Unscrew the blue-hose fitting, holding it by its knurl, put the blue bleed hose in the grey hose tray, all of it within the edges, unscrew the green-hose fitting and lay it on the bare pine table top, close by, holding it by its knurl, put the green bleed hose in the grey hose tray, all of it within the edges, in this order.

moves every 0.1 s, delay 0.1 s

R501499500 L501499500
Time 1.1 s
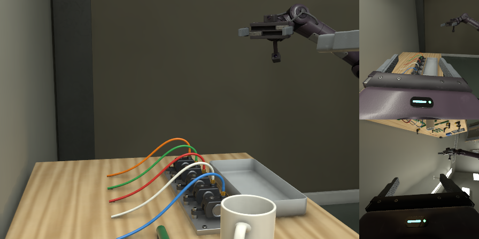C511 R556494540458507409591497458110e656517593 L556502383455507589589517543110e668474344

B504502506
B514508519
R500500499 B526515535
B534520546
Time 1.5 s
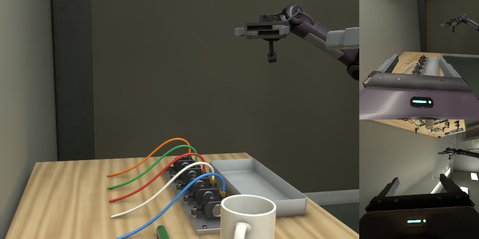C511 R552494535462506408592497461110e651517591 L558501377452507587587517547110e668474342

L497504494 B536520547
B530517540
B519511525
hold
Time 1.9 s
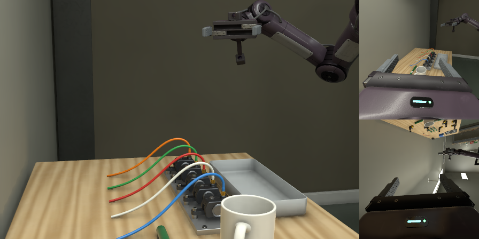C511 R529494505474508404597496474110e622517577 L556503349441507580580516558110e673474333

hold
hold
hold
hold
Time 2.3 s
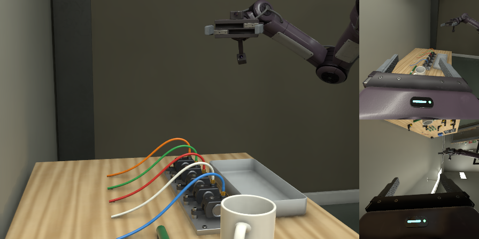C511 R532493507475507404597497474110e620517575 L559501352440507580580517558110e675473332

hold
hold
hold
hold
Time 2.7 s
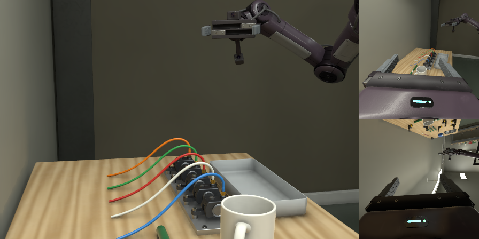C511 R530494505475507404597497474110e619517575 L558502350440507580580516558110e674474332

hold
R499509490504501493500
R497517480508502486500
R498519476509502484500
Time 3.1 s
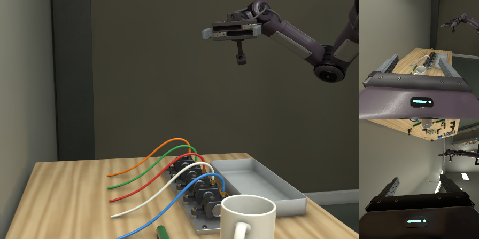C511 R530497502475513404596491473110e619517575 L558502350440507580580516558110e674474332

R499519477510503484500
R499519478510504485500
R498519478509504485500
R498519478509505485500
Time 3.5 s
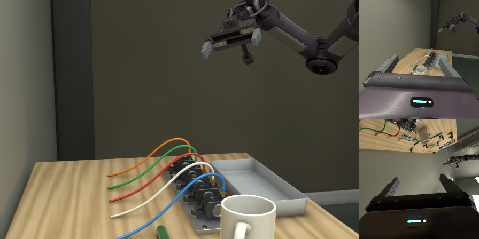C511 R529505492476533409590472466110e613511578 L558502350440507580580516558110e674474332

R498519478510506485500
R499519477510506485500
R499518478509506486500
R499514483508506489500
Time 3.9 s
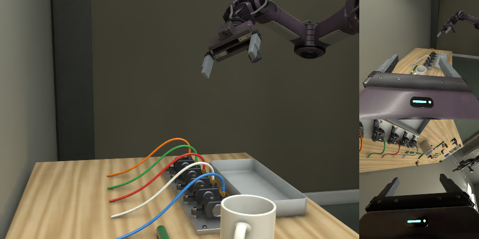C511 R527514481479551417578458454110e603499581 L558502350440507580580516558110e674474332

R499510490506505493500e482475499
R499508493504504494500
R500509491504504494460
R500513486506506491460
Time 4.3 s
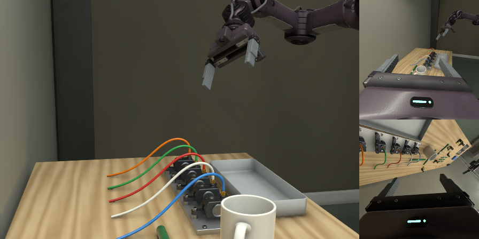C511 R526519475480561424569453444110e595489580 L558502350440507580580516558110e674474332

R499516479509508488460
R498517474510509488500e457521462
R498517473511509488460e459506464
R498516474511510489460e461497464
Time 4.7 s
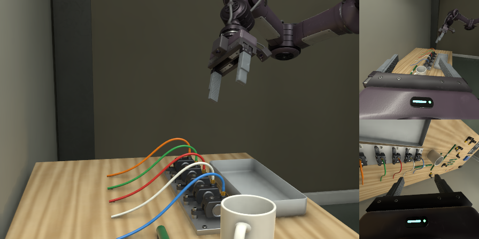C511 R525527465483574435552451430075e580500568 L558502350440507580580516558110e674473332

R498515474511511490469e463492462
R498515473511511490500e465488460
R498515472511511490500e468484459
R497515472511512491500e471481456
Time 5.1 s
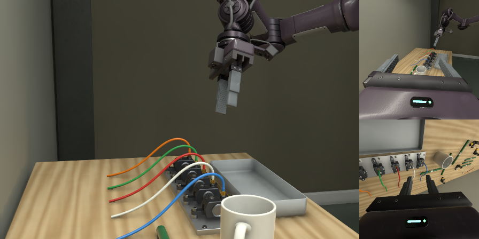C511 R524534453487586451532457416036e564497552 L558502350440507580580516558110e674473332

R497515473511512491500e475479454
R498515472511512492500e478476450
R498516473512513493500e483475449
R498516475512513493500e488476446
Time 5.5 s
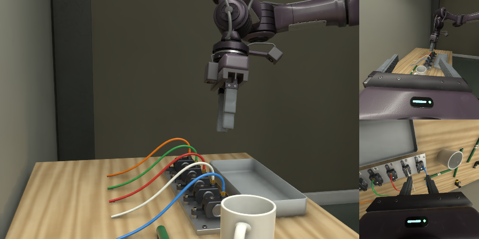C511 R522542439492595469510470405036e552487532 L558502350440507580580516558110e674473332

R498517477511513494500e493480445
R499521482512513495500e499486446
R499525488512513495500e503490447
R500524494510511496500e505494456
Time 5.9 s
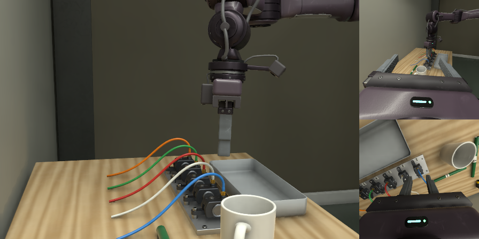C511 R521551430498599489488489401036e549479508 L558502350440507580580516558110e674473332

R501521499508509498500e505498466
R501513502505506499500
hold
hold
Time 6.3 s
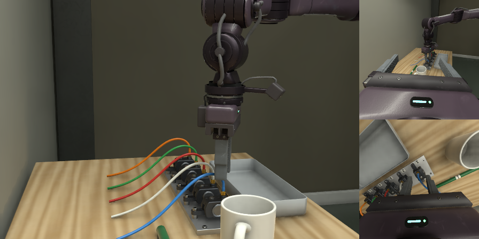C511 R521559428500600500476500403036e551477495 L558502350440507580580516558110e675473332

hold
hold
R501500501
hold
hold
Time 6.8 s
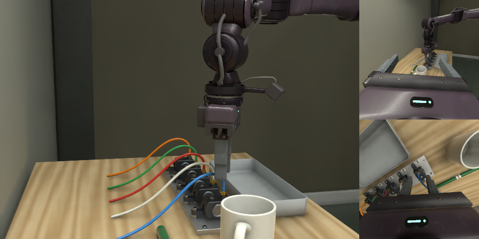C511 R521559429500600500476500403036e551477494 L558502350440507580580516558110e675473332

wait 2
R502499502
R502498503
hold
R501499502
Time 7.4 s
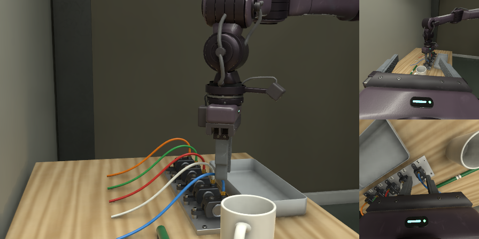C511 R521559429500600500476500403036e551477495 L558502350440507580580516558110e675473332

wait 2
R502505502500508500500e501499496
R502511502500516500500e500496494
R502513501500518501500e502495494
R502513502500518501500e501497494
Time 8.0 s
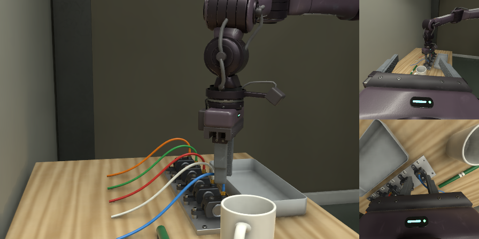C511 R521561429500600500464500407036e551476495 L558502350440507580580516558110e675473332

R502513502500518500500e502499493
R501512501500520500500e502501491
R501506501500533500500e502496492
R501500501499546500500e501493496
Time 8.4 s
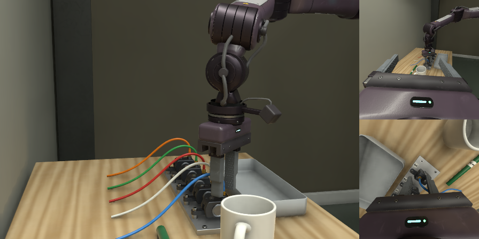C511 R521568429500600501439500421036e552475493 L558502350440507580580516558110e674473332

R501499502499552500500e500498498
R501499502500554500500e500502496
R501500502500554500500e500502496
R501500501500554500500e501501495
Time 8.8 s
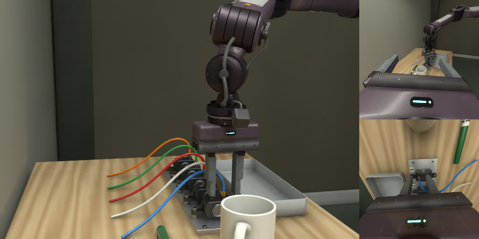C511 R521568429500600500401500486036e552474493 L558502350440507580580516558110e674473332

R500499501500554500500e500501495
R501499502500553500500e500501496
R501499502500554500500e501501496
R501499502500554500464
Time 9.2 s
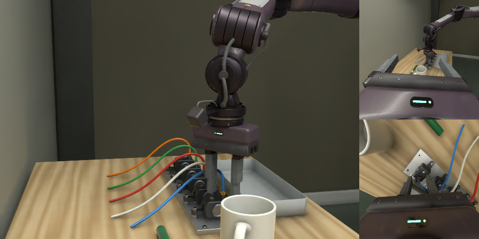C511 R521568429500600500422500563036e552474493 L558502350440507580580516558110e674473332

R501499501500553500500
R501500502500550500500
R502500502500535500500e502507499
R502499502500515500500
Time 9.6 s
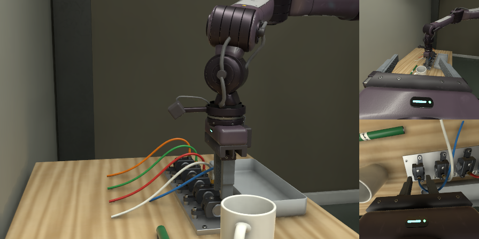C511 R521568429500600501492499600036e552478493 L558502350440507580580516558110e675473332

R501499501500495501500
R501500501499478501500
R501500502500465500500
R501500502500456500500e501490493
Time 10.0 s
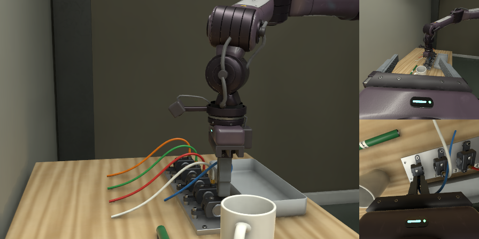C511 R521568429499600500490500599006e551477494 L558502350440507580580516558110e675473332

R501500502500453500500 Le498503499
R501500502500453500500
R501500502501453500500e503490491
R501500502501453500500
